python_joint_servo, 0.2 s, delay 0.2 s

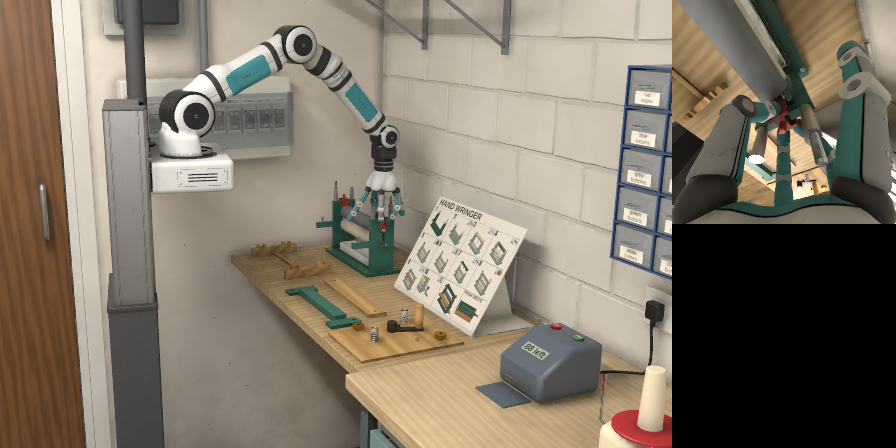R joints -17 55 82 2 43 93, 652 191 1022, 0 2 -100, 23 -97 -2, 23, tips 0 -21 147, 89 -29 145, 11 16 145, -11 15 146, -97 -31 142. Torso joints 906. Base. Camera -77 -2045 1598, 24 94 -25, 97 -25 1
arm.servo_j([-0.302, 0.960, 1.426, 0.033, 0.745, 1.621])
arm.gripper.move(0.023)
arm.move_thumb(0.000, -0.021, 0.147)
arm.move_index(0.089, -0.029, 0.145)
arm.move_middle(0.011, 0.016, 0.145)
arm.move_ring(-0.011, 0.015, 0.146)
arm.move_little(-0.097, -0.031, 0.142)
torso.move(0.906)
base.move(0.000, 0.000, 0.000)

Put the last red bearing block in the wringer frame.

arm.gripper.move(0.030)
arm.move_thumb(0.000, -0.025, 0.146)
arm.move_index(0.089, -0.028, 0.146)
arm.move_middle(0.014, 0.019, 0.146)
arm.move_ring(-0.015, 0.018, 0.146)
arm.move_little(-0.098, -0.031, 0.142)
